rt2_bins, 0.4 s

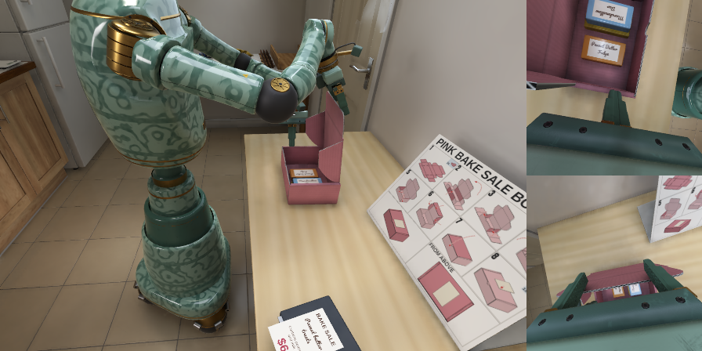R 573 -99 295, 45 -2 -89, -5 -100 -1, 100. L 465 39 90, -2 -39 -92, -100 8 -1, 0. Base. Camera 257 -899 603, 9 82 -57, 100 -10 1

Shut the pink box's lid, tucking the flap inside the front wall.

0 59 131 105 128 155 128 23 128 128 128 128 128 128 255 128 128 128
